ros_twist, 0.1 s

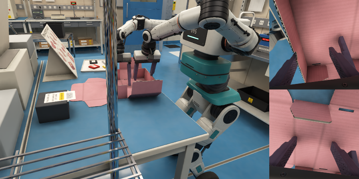R 539 -27 18, 3 36 -93, -100 7 0, 89. L 411 -24 48, -2 -34 -94, 100 -7 0, 78. Base. Camera 746 837 431, -28 -85 -45, -95 30 3

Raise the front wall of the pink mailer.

right_twist: {linear: {x: 0.000, y: 0.000, z: 0.000}, angular: {x: 0.00, y: 0.00, z: 0.00}}
right_gripper: {position: 0.090}
left_twist: {linear: {x: -0.031, y: 0.007, z: 0.000}, angular: {x: 0.00, y: 0.00, z: 0.00}}
left_gripper: {position: 0.038}
cmd_vel: {linear: {x: 0.000, y: 0.000}, angular: {z: 0.00}}
